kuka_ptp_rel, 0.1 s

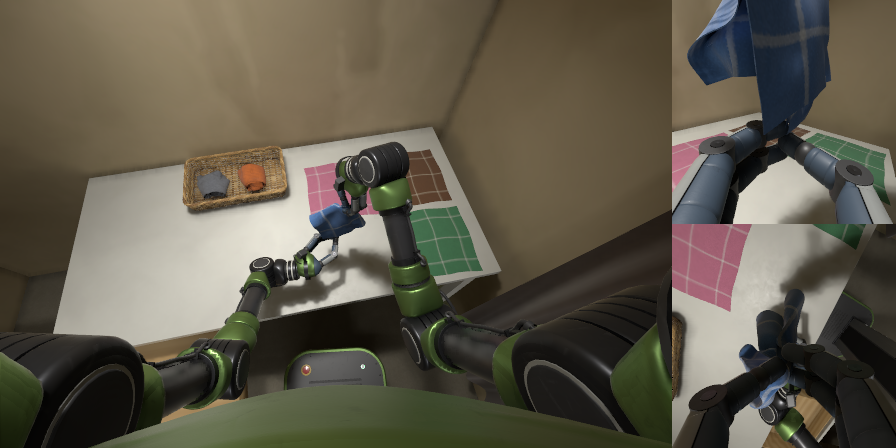R joints -17 7 119 14 -88 169, 499 -54 1154, -4 7 -100, -83 -56 0, 0, tips 0 -6 142, 12 7 145, -12 6 145. L joints -5 2 54 97 -86 -38, 486 -18 989, 67 -74 8, -74 -67 0, 0, tips 0 4 143, 12 -5 145, -12 -2 145. Torso joints 828. Base. Head -3 62. Camera 98 -3 1814, 47 -2 -88, -5 -100 0

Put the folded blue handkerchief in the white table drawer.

R: PTP_REL {A1 -0.03, A2 -0.03, A3 -0.09, A4 -0.02, A5 0.13, A6 -0.01}
L: PTP_REL {A1 0.61, A2 -0.71, A3 1.64, A4 -1.20, A5 0.11, A6 0.49}
